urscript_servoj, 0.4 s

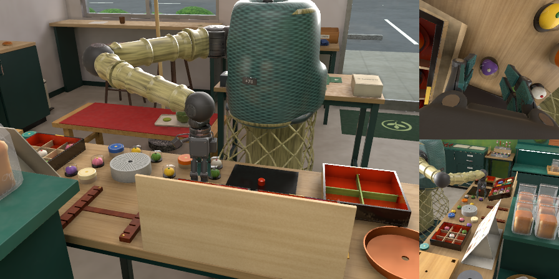R joints 90 27 81 111 -93 -82 150, 637 39 887, -1 -1 -100, -92 -40 1, 62. Torso joints 647. Base. Camera 1460 552 1460, -78 -46 -42, -50 87 -1
servoj([1.5677, 0.4741, 1.4197, 1.9302, -1.6235, -1.4365, 2.6243])
rq_move(115)
set_torso([0.647])
set_base([0.000, 0.000, 0.0000])

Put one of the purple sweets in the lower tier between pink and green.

servoj([1.5339, 0.4755, 1.4364, 1.9284, -1.6534, -1.4460, 2.6249])
rq_move(175)
set_torso([0.656])
set_base([0.000, 0.000, 0.0003])
